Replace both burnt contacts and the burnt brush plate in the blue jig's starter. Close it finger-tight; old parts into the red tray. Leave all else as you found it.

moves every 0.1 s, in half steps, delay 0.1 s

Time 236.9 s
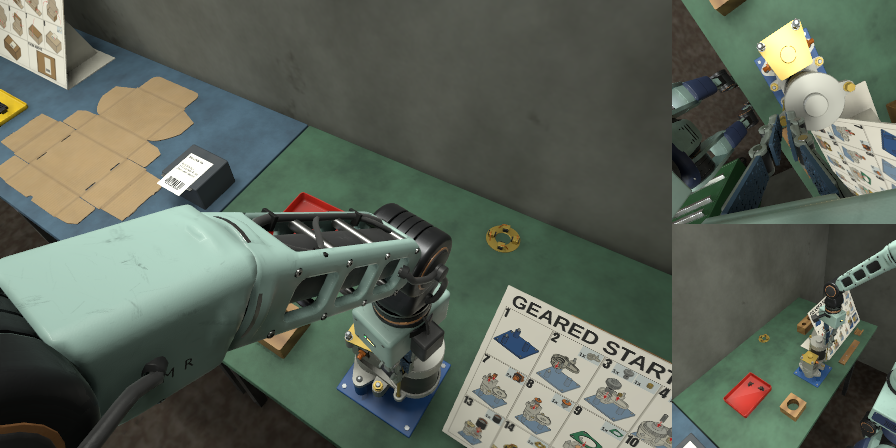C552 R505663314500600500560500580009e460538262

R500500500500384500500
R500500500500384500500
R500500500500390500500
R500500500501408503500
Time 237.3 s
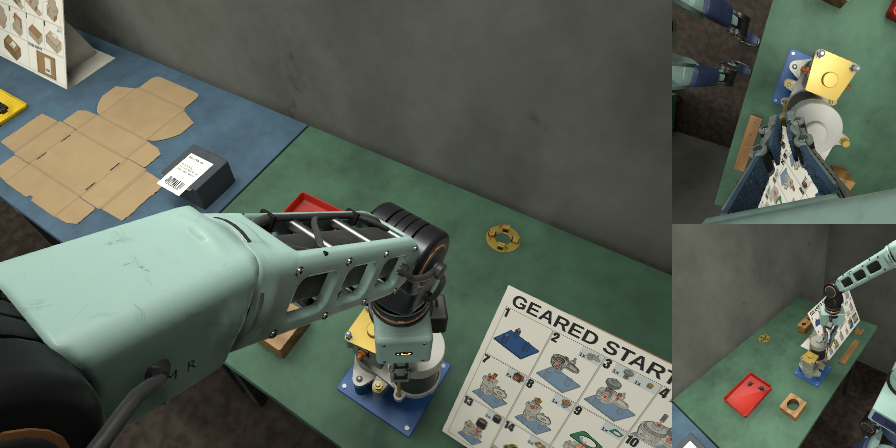C552 R505663314501600500480500598009e460538261

R500500500501432503500
R500500500500464500500
hold
hold
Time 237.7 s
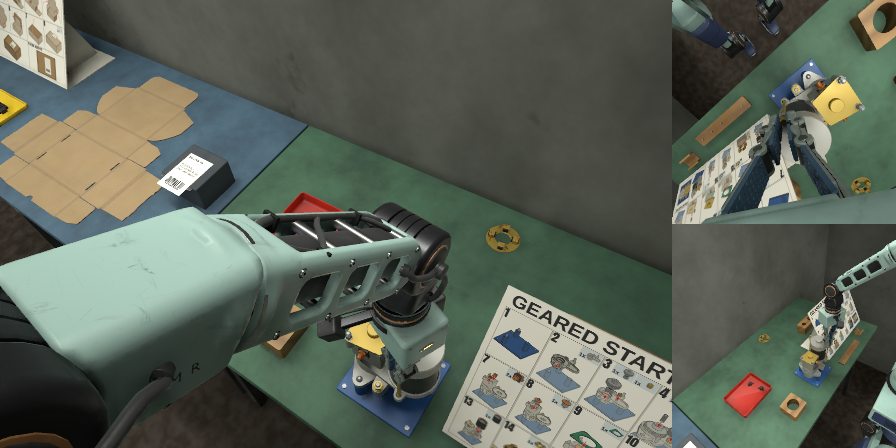C552 R505663314500600500450500586009e460538261

R500500500500500500507
hold
hold
hold
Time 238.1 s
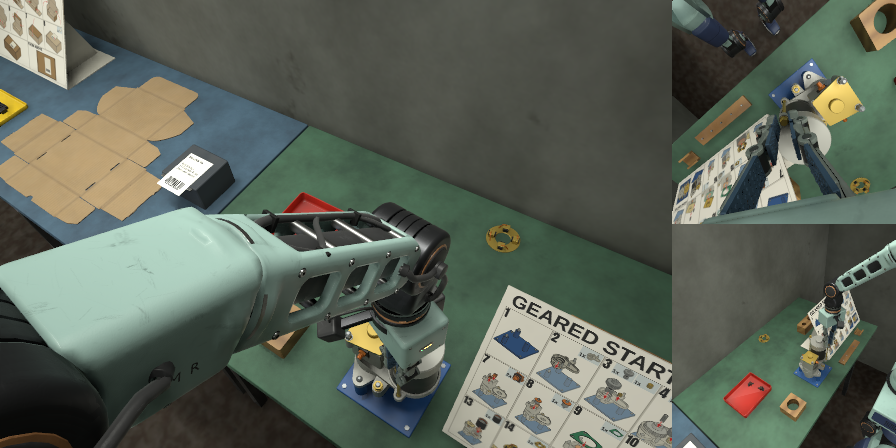C552 R505663314500600500450500586016e460538261

R500500500500508500500
R500500500500542500500
R500500500500580500500
R500500500500604500500
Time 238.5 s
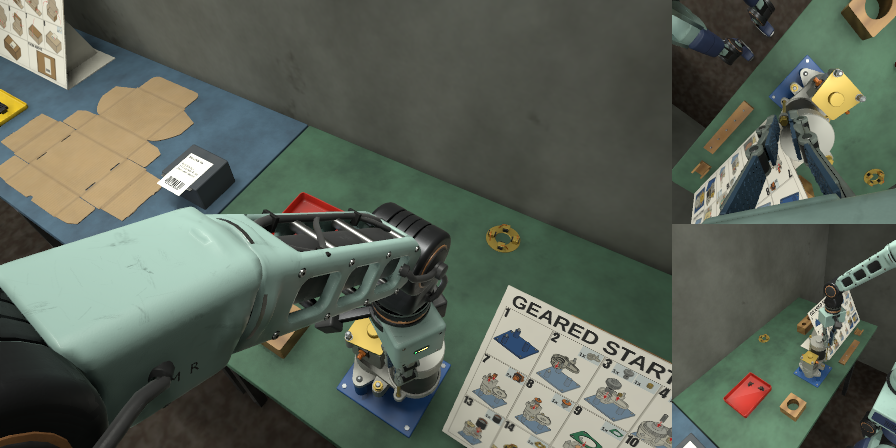C552 R505663314500600500479500598016e460538261

R500500500498614499500
R500500500498618499500
R499500502499618497500
R500500500501618498500
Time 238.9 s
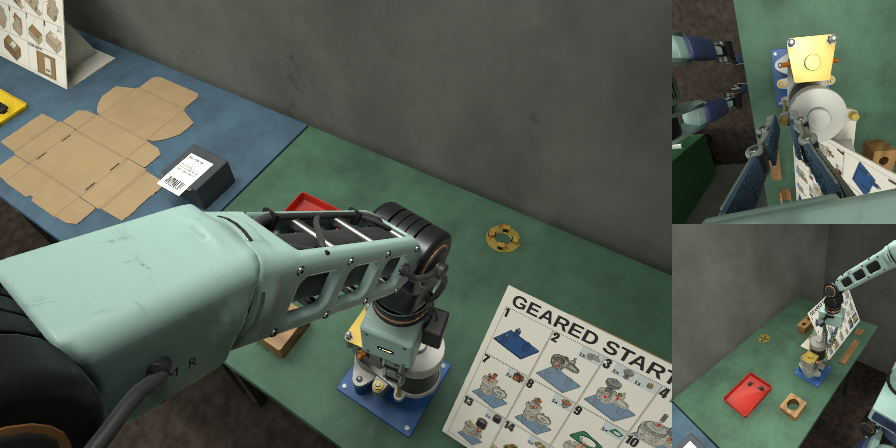C552 R505663314500600500561500579016e460539262

R500500500500620500500
R502500501500620500500
R500500500498618499500
R500500500498620499500
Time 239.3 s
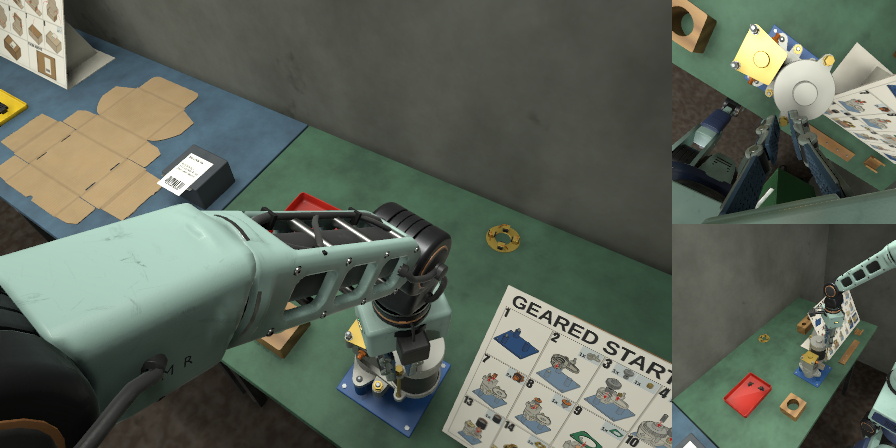C552 R505663314500600500600500501016e459539262

R500500500500618500500
R500500500501620498500
R500500500499618497500
R500500500500618500500
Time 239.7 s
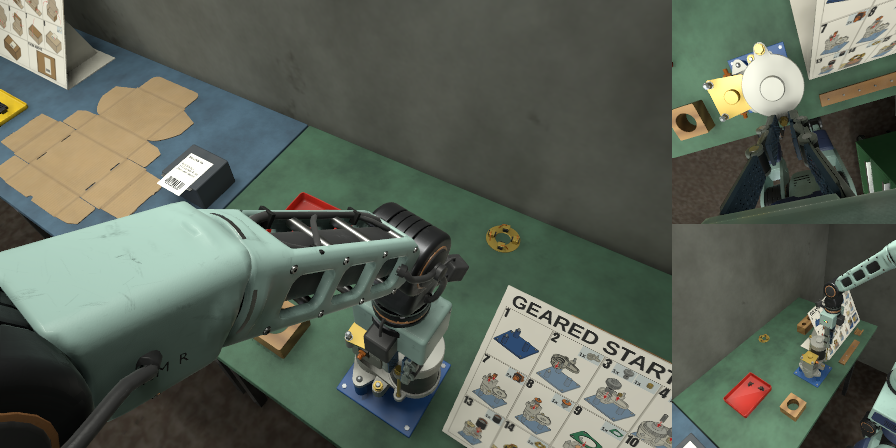C552 R505663314501600500564500423016e458538263

R500500500500620500500
R500500500500620500500
R500500500500618500500
R500500500498618499500
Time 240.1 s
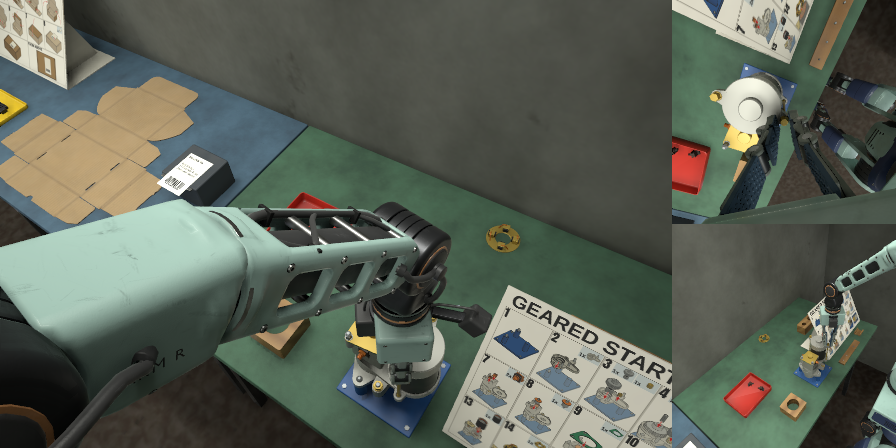C552 R505663314500600500480500402016e458539263

R500500500498620499500
R500500500501620498500
R500500500501618498500
R500500500500610500500
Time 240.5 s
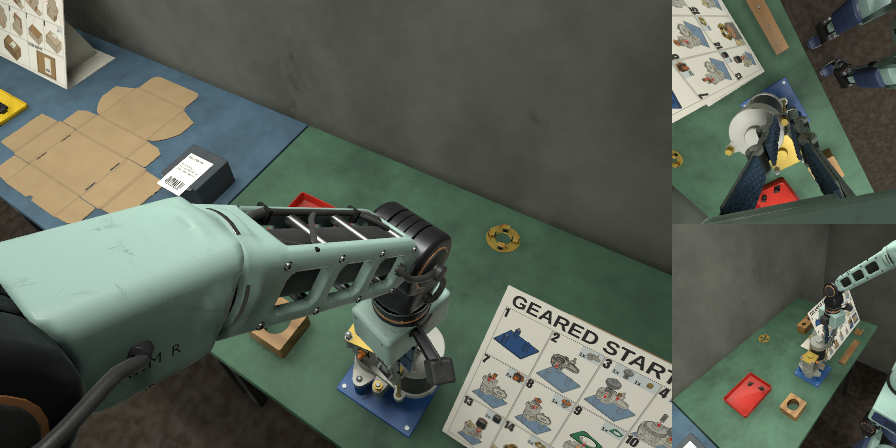C552 R505663314500600500411500455016e457539264

R500500500498598499490
R500500500498558499500
R500500500500520500500
R500500500
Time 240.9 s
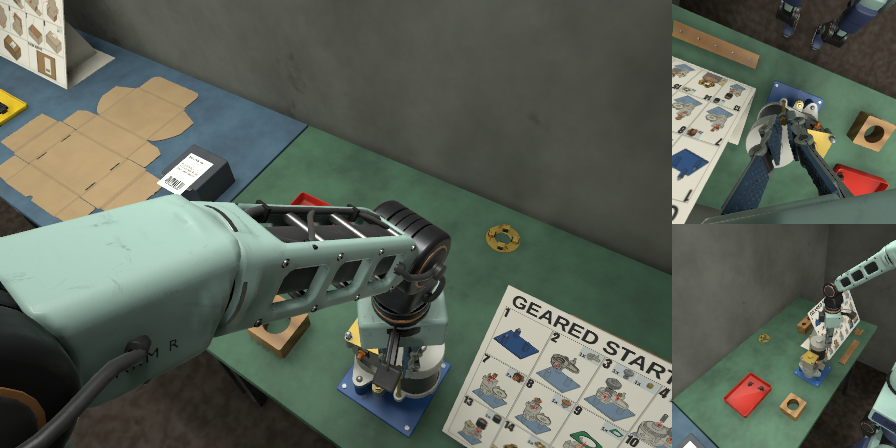C552 R505663314500600500400500500009e457539265

R500500500500492500500
R500500500500458500500
R500500500500420500500
R500500500502394501500
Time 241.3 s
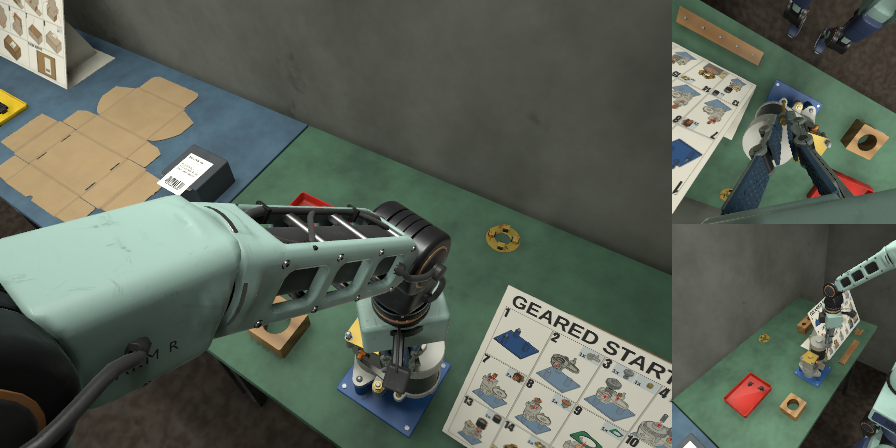C552 R505663314500600500405500470009e457539264

R500500500502384501500
R500498500500382500500
R500498500500382500500
R502498501499382502500
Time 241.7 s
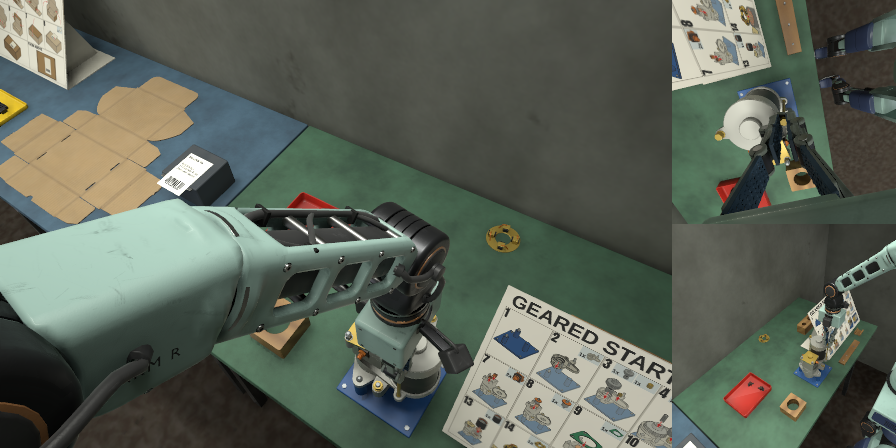C552 R505663314500600500462500407009e458538263

R502498501499380502500
R502498501502380501500
R502498501502380501500
R502498501500382500500
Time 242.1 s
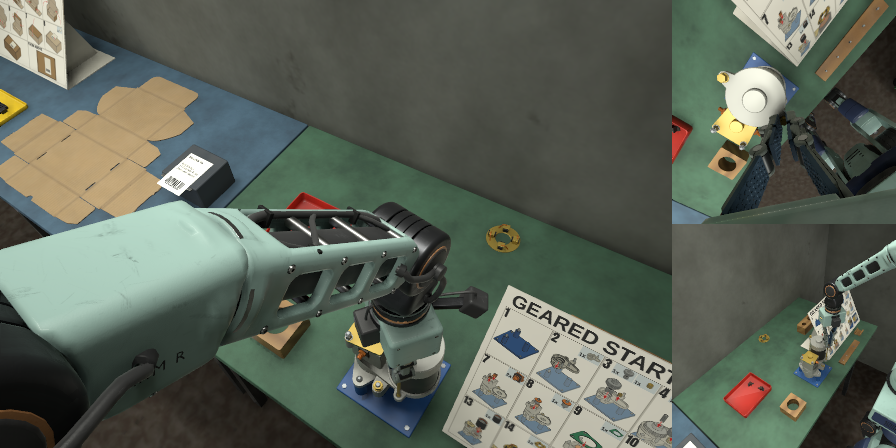C552 R505663314500600500540500408009e458538263

R502498501500382500500
R502498501500380500500
R499498502500382500500
R499498502500382500500
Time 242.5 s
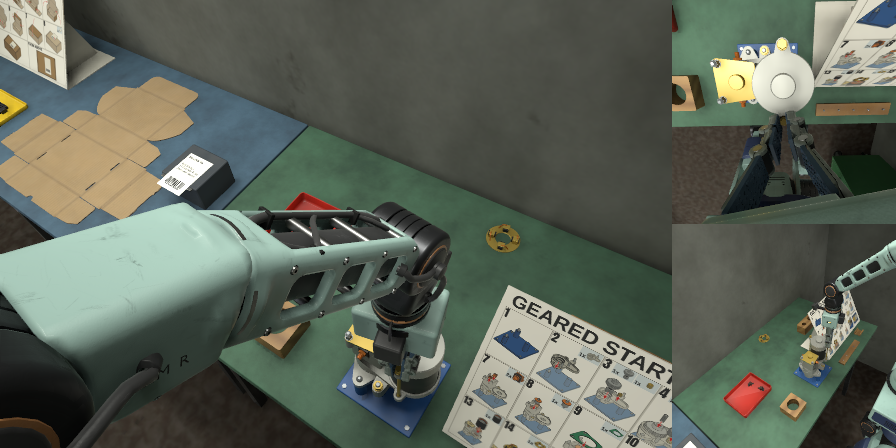C552 R505663314500600500599500484009e459538262

R499498502501380503500
R499498502501382503500
R499498502502380501500
R499498502500380500500
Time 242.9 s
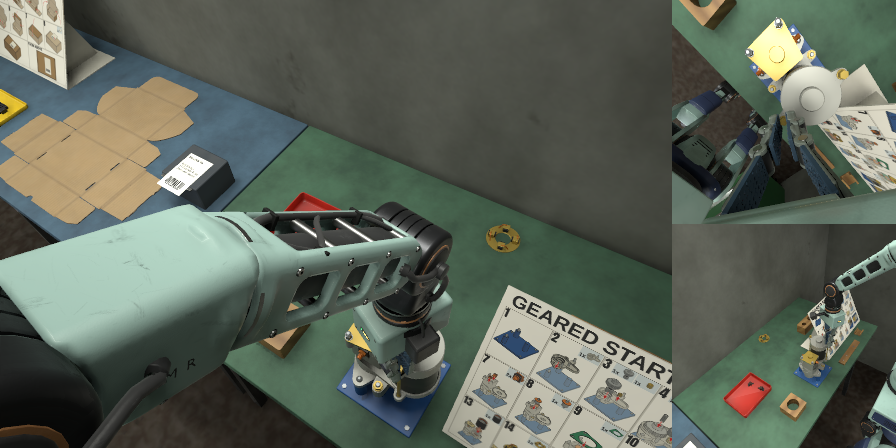C552 R505663314500600500574500568009e460538262

R499498502500382500500
R499498502502380501500
R500498500502384501500
R500498500502388501500
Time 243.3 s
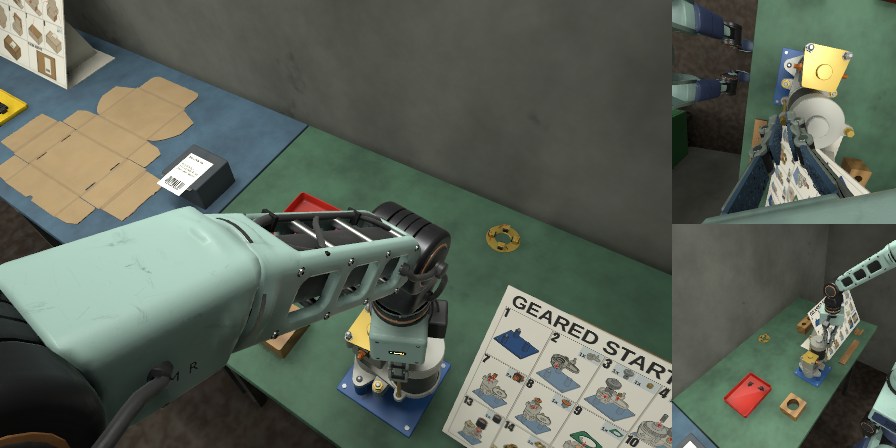C552 R505663314500600500494500600009e460538261

R500498500500402500500
R500498500500440500500
hold
hold
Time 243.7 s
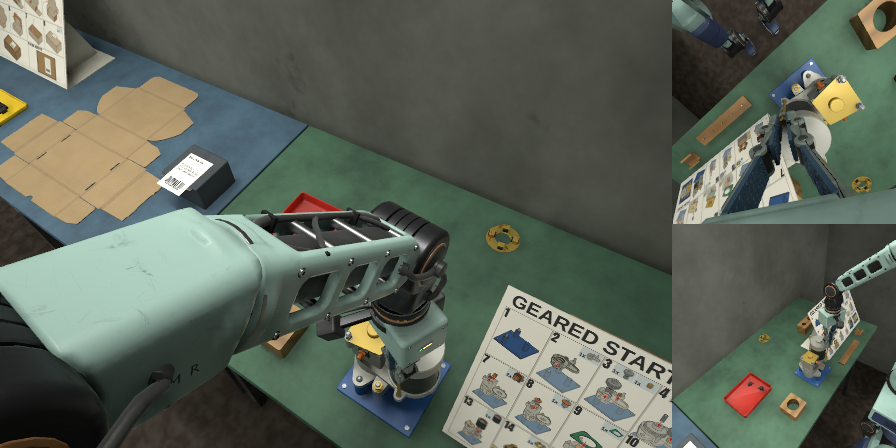C552 R505663314500600500450500587009e461538261

R500500500500500500500
R500500500500500500507
hold
hold
hold
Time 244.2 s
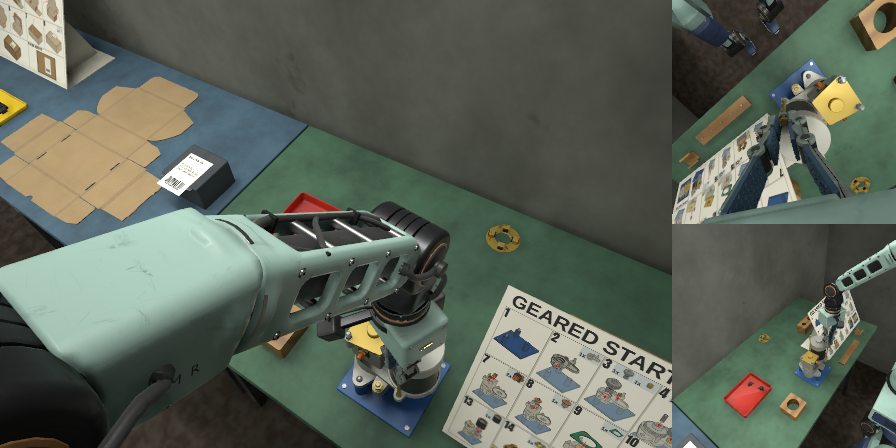C552 R505663314500600500450500587016e461538261

R500500500500506500500
R500500500500542500500
R500500500500580500500
R500500500500602500500
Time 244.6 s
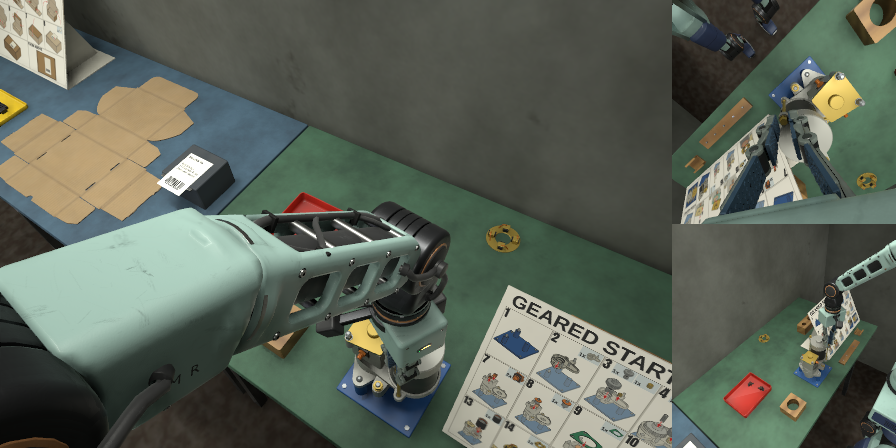C552 R505663314500600500462500593016e461538261

R500500500500616500500
R500500500498620499500
R500500500498622499500
R500500500500618500500
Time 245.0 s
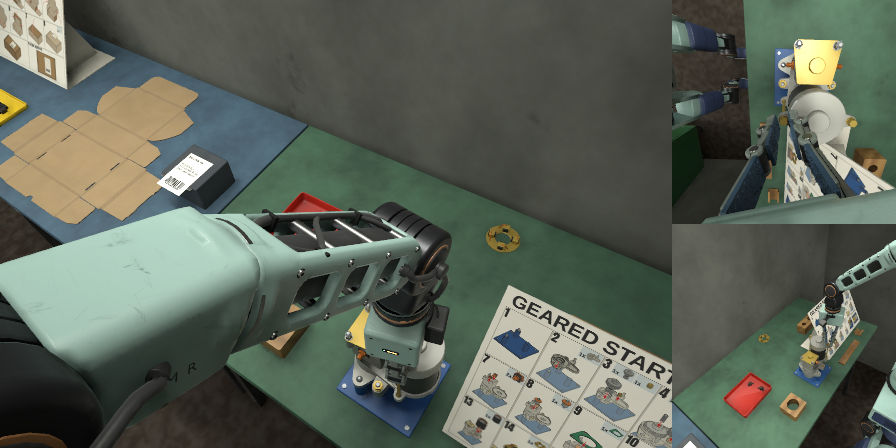C552 R505663314500600500552500585016e460538262

R498500499500618500500
R500500500498618499500
R500500500498618499500
R500500500499618497500
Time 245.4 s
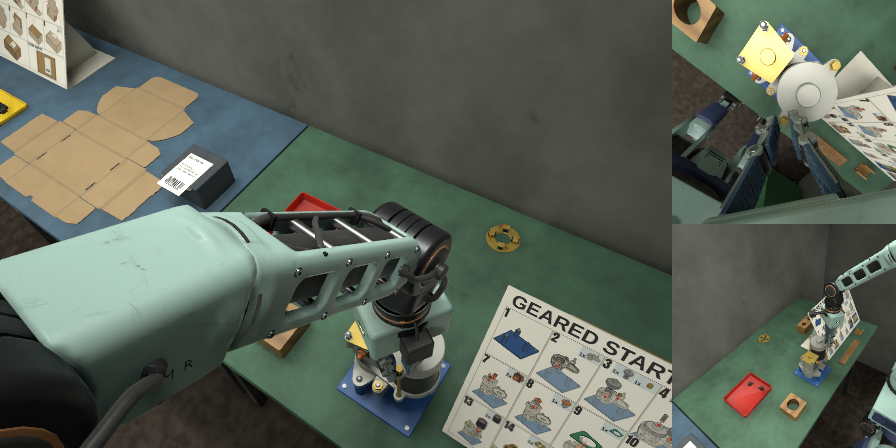C552 R505663314500600500599500513016e459538262

R500500500501620498500
R500500500500618500500
R500500500500618500500
R500500500498620499500
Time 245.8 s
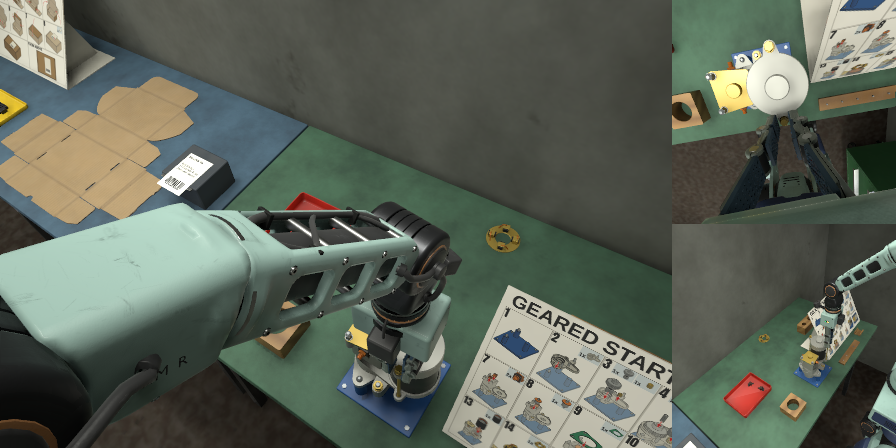C552 R505663314500600500572500430016e459538262

R500500500500618500500
R500500500501618498500
R500500500498620499500
R500498500500618500500e491500508
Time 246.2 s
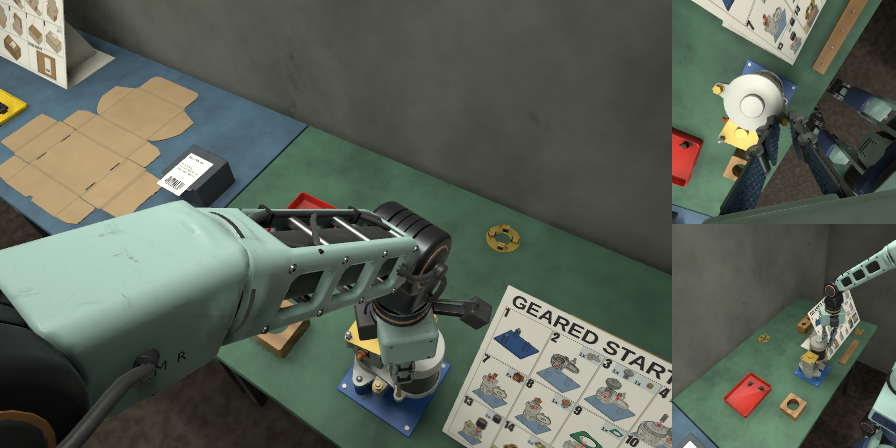C552 R505663314500600500491500400016e458539263

R500500500501620498500
R498500499499620497500
R500500500498618499500
R502500501500610500500
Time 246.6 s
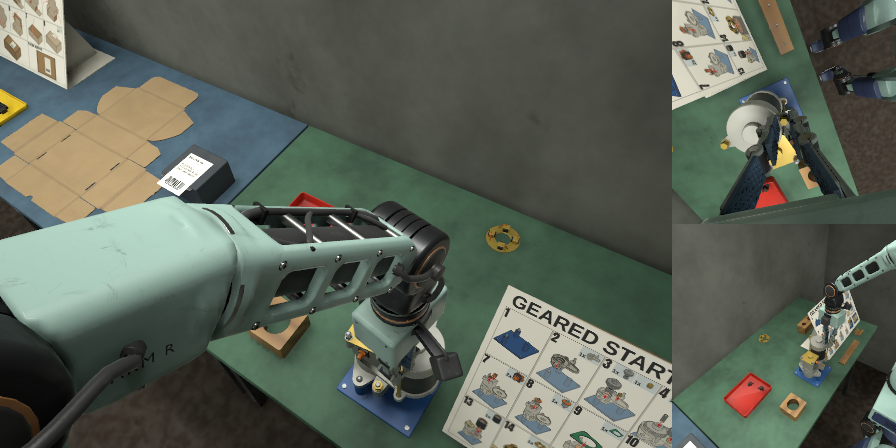C552 R505663314500600500416500446016e457539264

R500500500500596500490
R498500499500558500500
R500500500
hold
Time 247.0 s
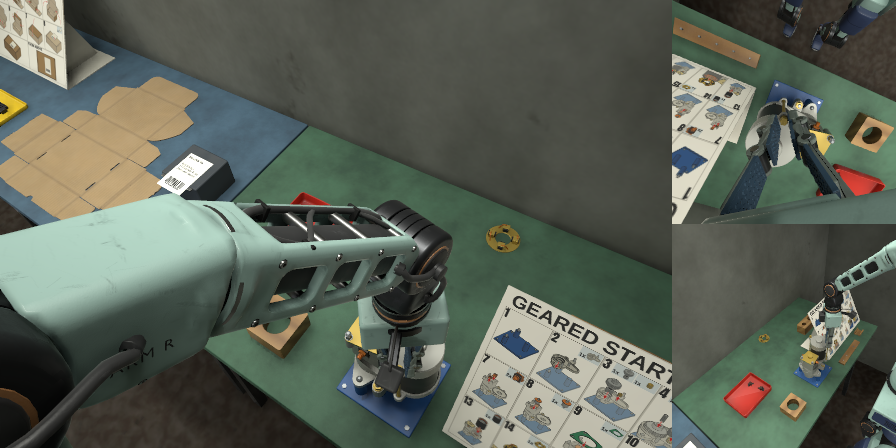C552 R505663314500600500400500500010e456539265

hold
hold
R500500500500494500500
R500500500500458500500
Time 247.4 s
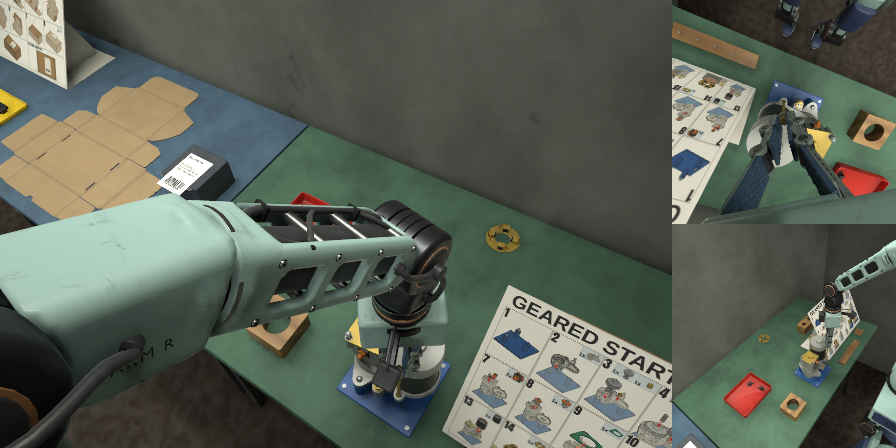C552 R505663314500600500400500499009e456539265

R500500500500420500500
R500500500500396500500
R500500500502386501500
R500500500502380501500
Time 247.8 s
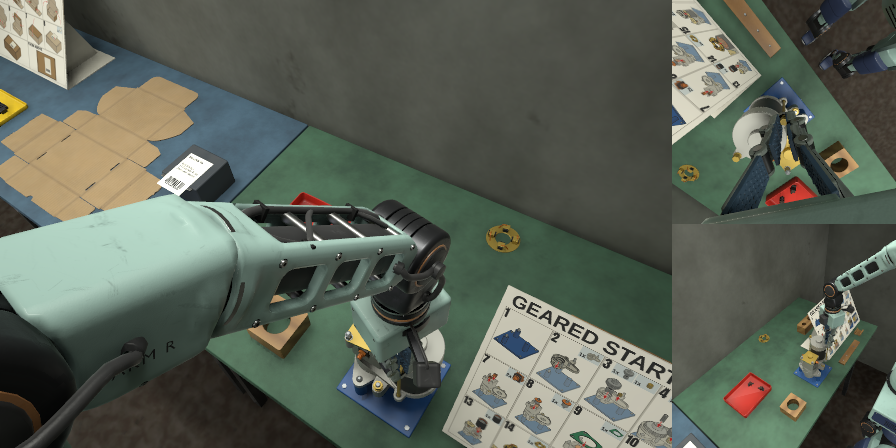C552 R505663314500600500426500433009e457538264

R500500500500380500500
R502500501500382500500
R502500501499382502500
R502500501499382502500
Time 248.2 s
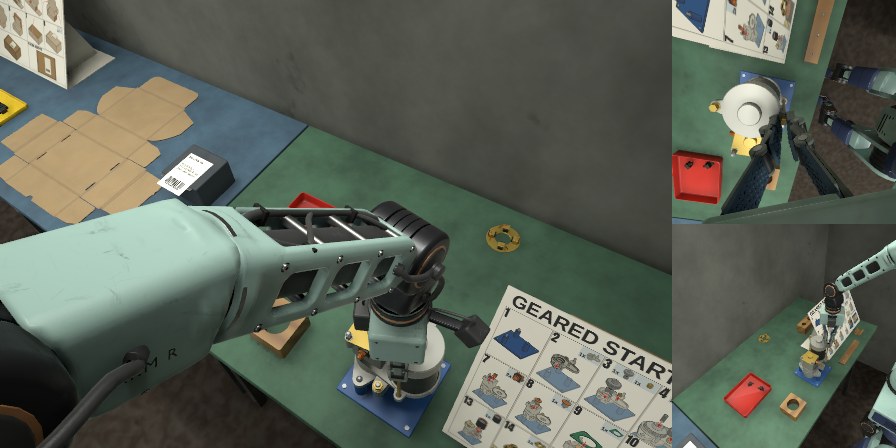C552 R505663314500600500507500400009e458538263

R502500501500382500500
R502500501502380501500
R502500501502380501500
R501500503500380500500
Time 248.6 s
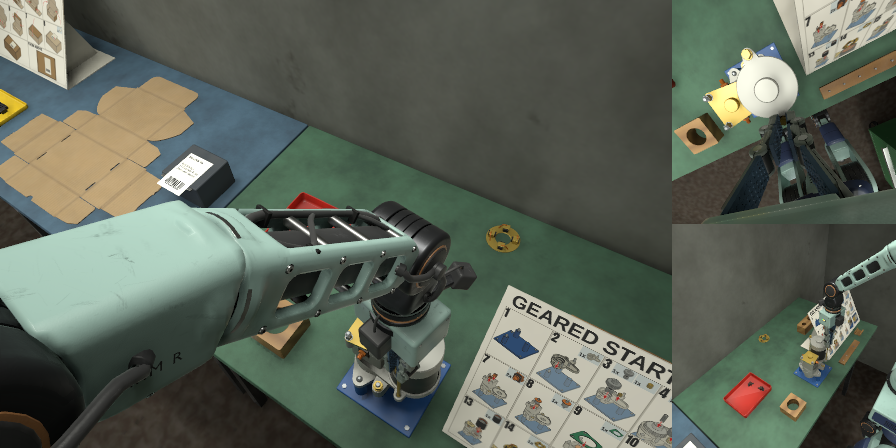C552 R505663314500600500582500443009e458538262

R499500502500382500500
R499500502500380500500
R499500502500380500500
R499500502499380502500
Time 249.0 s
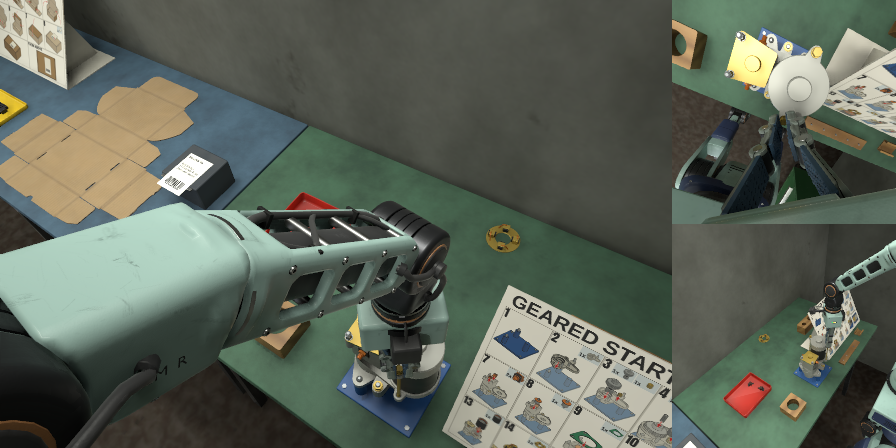C552 R505663314501600500596499528009e459538262

R499500502501380503500
R499500502502382501500
R499500502502382501500
R499500502500380500500
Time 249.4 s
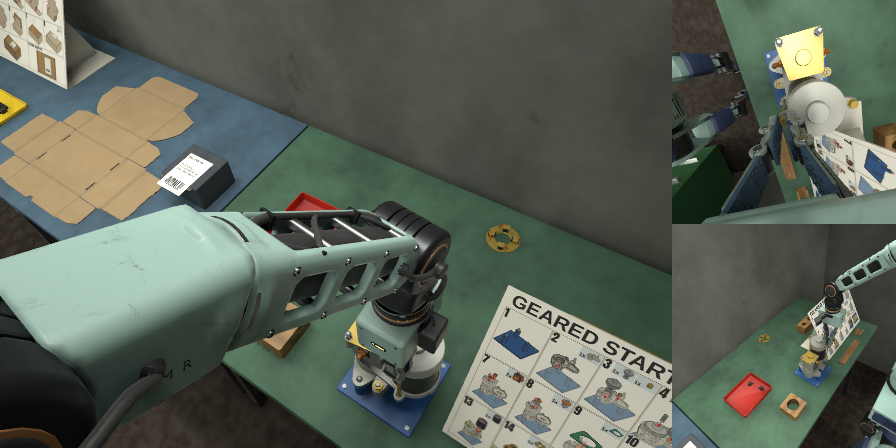C552 R505663314500600500538500593009e460538262

R499500502500382500500
R500500500502388501500
R500500500501402503500
R500500500500442500500
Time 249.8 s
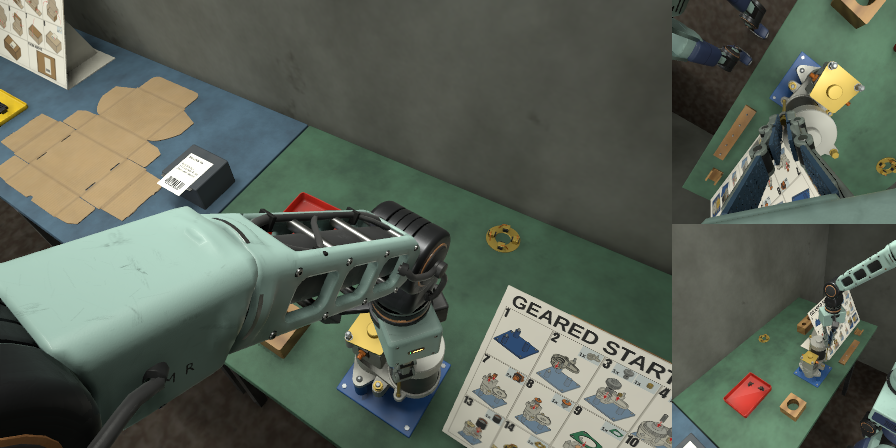C552 R505663314500600500458500591009e460538261

R500500500500480500500
hold
hold
R500500500500500500507
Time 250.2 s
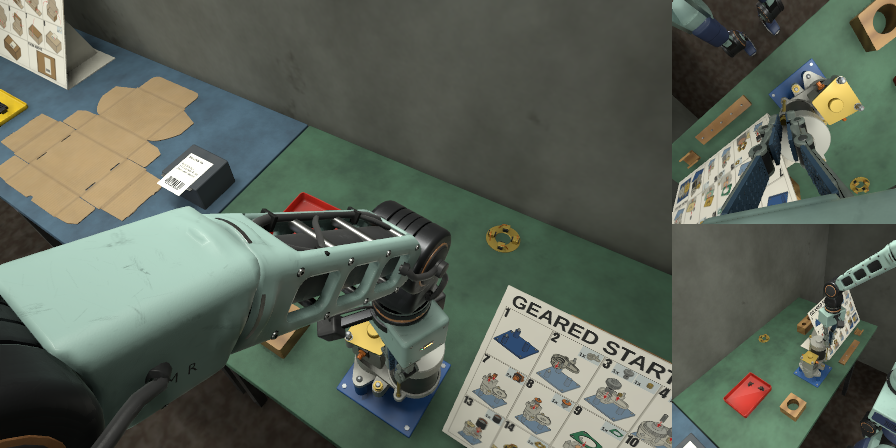C552 R505663314500600500450500586009e460538261

hold
hold
hold
R500500500500508500500
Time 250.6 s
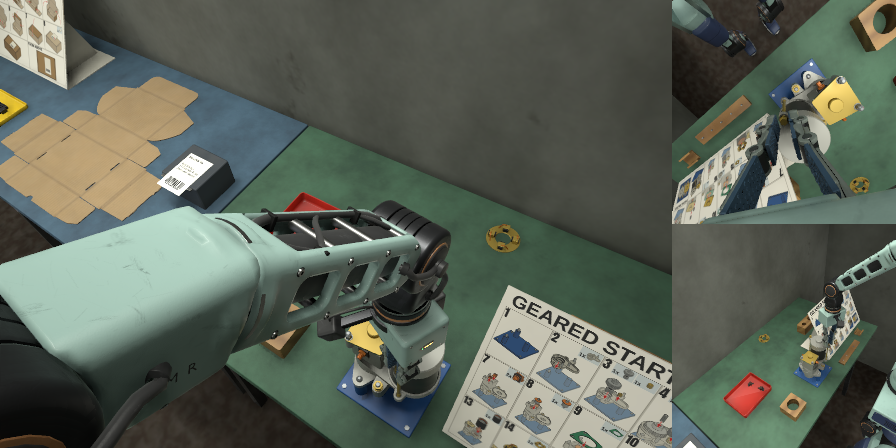C552 R505663314500600500449500586016e460538261

R500500500500542500500
R500500500500580500500
R500500500500604500500
R500500500498616499500
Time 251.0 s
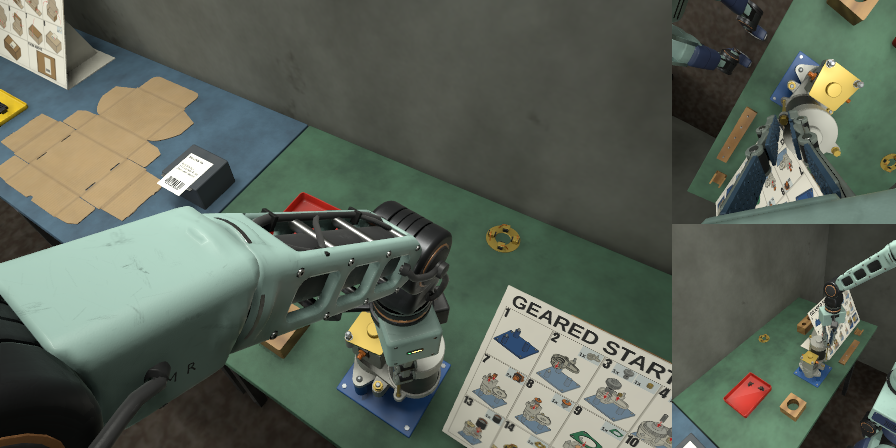C552 R505663314500600500500500600016e460538261

R500500500498618499500
R499500502499620497500
R500500500501620498500
R498500499500620500500
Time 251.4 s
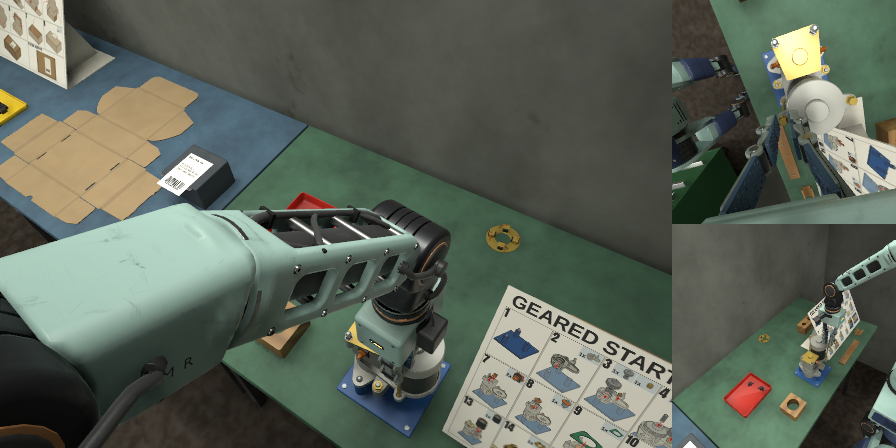C552 R505663314500600500570500572016e459538262

R500500500500620500500
R500500500498620499500
R500500500498620499500
R500500500500618500500
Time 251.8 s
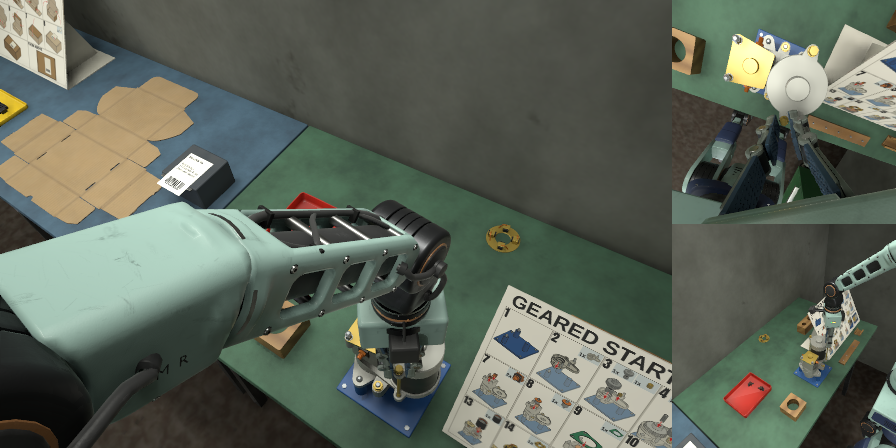C552 R505662314500600500598500479016e459538262

R500500500501620498500
R500500500499620497500
R500500500500620500500
R502500501500620500500
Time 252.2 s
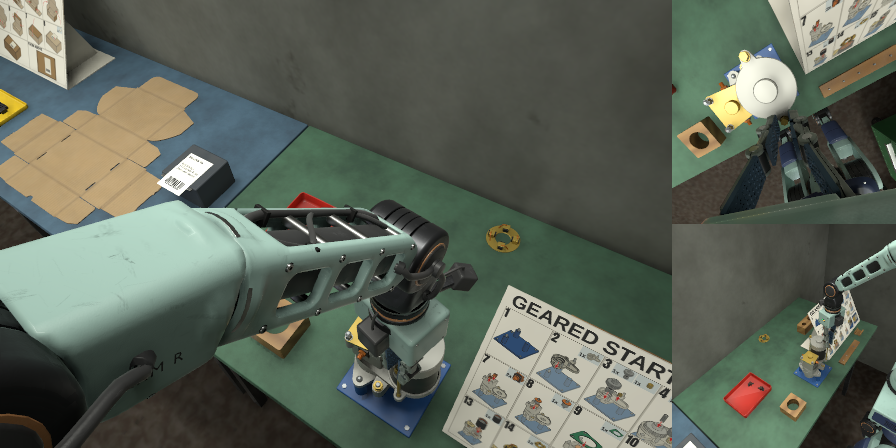C552 R505663314500600500545500411016e458538263

R500500500500620500500
R500500500500618500500
R500500500500618500500
R500500500498620499500
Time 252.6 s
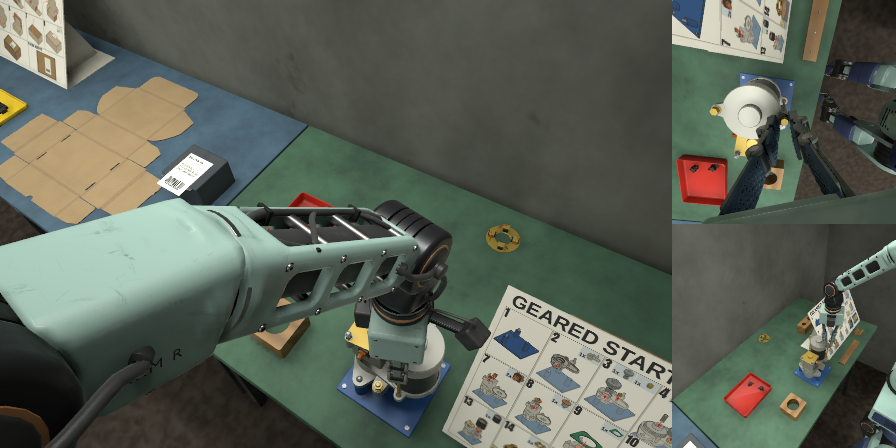C552 R505663314500600500458500409016e458538263

R500500500499618497500
R500500500499616497500
R498500499500612500500
R500500500500596500490
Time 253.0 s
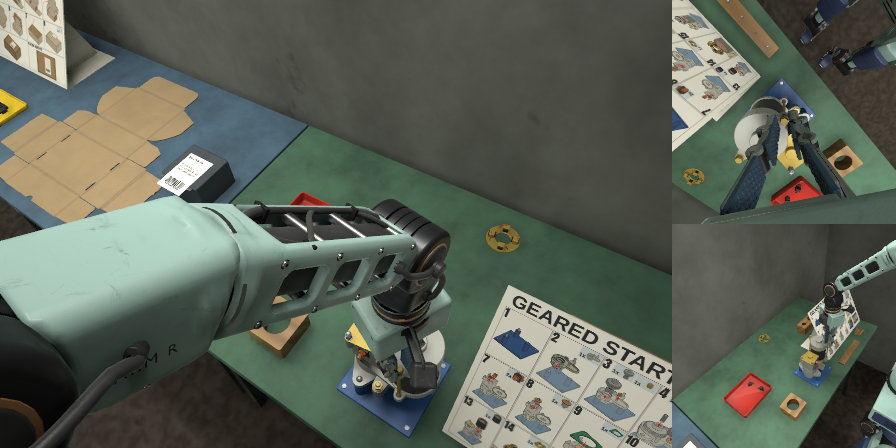C552 R505662314500600500407500464016e457538264

R500500500500558500500
R500500500500520500500
hold
hold
